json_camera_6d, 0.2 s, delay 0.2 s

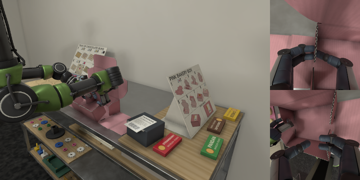R -187 54 884, -21 66 72, 73 60 -33, 19, tips 0 -19 130, 12 18 130, -12 15 129. L -278 51 1065, 38 60 70, 75 25 -61, 0, tips 0 7 128, 12 -8 130, -12 -8 129. Base. Camera 463, 2 -94 -35
{"right": {"position": [-0.187, 0.054, 0.884], "rotation": [0.652, -0.457, 0.606, 0.729, 0.597, -0.335], "gripper": 0.019, "thumb": [0.000, -0.019, 0.130], "index": [0.012, 0.018, 0.130], "middle": [-0.012, 0.015, 0.129]}, "left": {"position": [-0.278, 0.051, 1.065], "rotation": [0.544, -0.759, 0.357, 0.750, 0.248, -0.613], "gripper": 0.000, "thumb": [0.000, 0.007, 0.128], "index": [0.012, -0.008, 0.130], "middle": [-0.012, -0.008, 0.129]}, "base": [0.000, 0.000, 0.000]}

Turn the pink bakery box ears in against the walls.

{"right": {"position": [-0.165, 0.064, 0.920], "rotation": [0.653, -0.457, 0.605, 0.729, 0.597, -0.336], "gripper": 0.022, "thumb": [0.000, -0.019, 0.130], "index": [0.012, 0.018, 0.131], "middle": [-0.012, 0.021, 0.132]}, "left": {"position": [-0.279, 0.058, 1.067], "rotation": [0.548, -0.754, 0.363, 0.749, 0.249, -0.614], "gripper": 0.000, "thumb": [0.000, 0.002, 0.125], "index": [0.012, -0.002, 0.127], "middle": [-0.012, -0.001, 0.126]}, "base": [0.000, 0.000, 0.000]}
